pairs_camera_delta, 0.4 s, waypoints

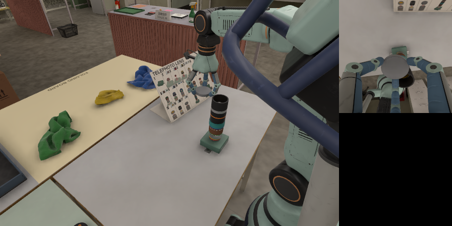R 132 -91 799, 3 78 62, 97 -18 18, 57, tips 0 -37 146, 31 18 146, -31 18 146. Base. Camera 701, -4 -79 -62

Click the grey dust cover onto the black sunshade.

position x=+61 y=+9 z=-23 rotation rx=+0.1 ry=-0.1 rz=-0.7 grip=-14 thumb thumb_x=+0 thumb_y=+19 thumb_z=-6 index index_x=-23 index_y=-14 index_z=-10 middle middle_x=+23 middle_y=-14 middle_z=-10
